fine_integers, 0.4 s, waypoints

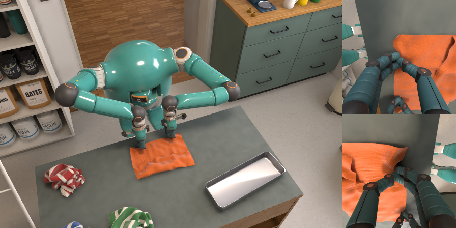R 390 -96 877, 0 0 -100, -100 1 0, 0, tips 0 -7 145, 12 2 146, -12 0 146. L 384 58 878, 2 1 -100, 100 0 2, 0, tips 0 3 146, 12 -6 148, -12 -3 147. Base. Camera 1252 -234 2101, -62 21 -76, 33 94 -1
39000,-9554,87708,-22098,22321,-39,0,0,-748,14496,1152,160,14596,-1151,33,14605,38404,5836,87823,22127,22101,333,0,0,312,14593,1151,-625,14804,-1151,-341,14658,0,0,0

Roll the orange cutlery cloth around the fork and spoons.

39060,-9599,87552,-22070,22301,-77,17,0,1452,13296,1152,-1440,13696,-1152,-1567,13705,38527,5874,87465,22118,22107,334,0,0,-1968,13148,1151,1567,13724,-1151,1208,13712,-37,11,1
